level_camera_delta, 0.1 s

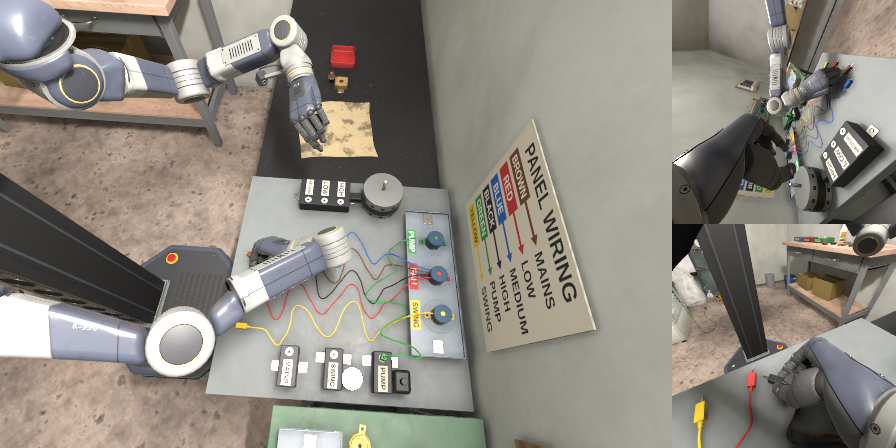R -165 738 239, -44 80 -40, -67 0 74, 0, tips 16 35 125, 16 58 125, 6 44 72, -10 40 64, -21 39 58. L -19 581 512, 51 78 -37, 19 31 93, 10, tips 15 -29 124, 15 -65 126, 7 -44 74, -10 -41 66, -21 -39 59. Base. Camera 752, 3 89 45, 100 -3 0

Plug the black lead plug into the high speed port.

R501496502502500498499t500515495i502486495m500500497r500500497l501500498 L500500500500500500501t500500500i500500500m500500500r500500500l500499500 B500500500
